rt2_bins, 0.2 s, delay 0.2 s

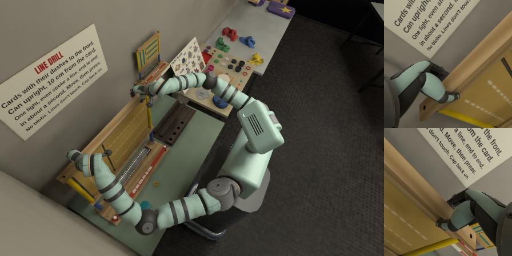R 605 11 622, 25 0 -97, 97 1 25, 29, tips 13 15 104, 18 57 105, 4 58 105. L 604 410 622, 25 0 -97, -97 0 -25, 29, tips 12 -16 104, 18 -57 105, 3 -58 105. Base. Camera 94 550 1481, 18 -52 -84, -88 -47 10

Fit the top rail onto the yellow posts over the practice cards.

0 131 127 128 128 132 128 209 128 128 128 128 128 128 128 128 128 130 128 127 128 131 128 209 128 128 128 128 128 128 128 128 128 128 128 128
